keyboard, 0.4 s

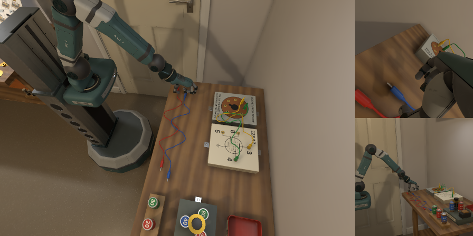R 4 721 585, 4 100 -4, 99 -4 -12, 38, tips 15 11 114, 15 84 115, 6 44 74. Base. Camera 1556, -5 85 52, 100 5 0

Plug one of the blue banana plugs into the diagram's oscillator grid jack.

> a1 w1 x4 thumb 1 3 -4 index 1 -5 -7
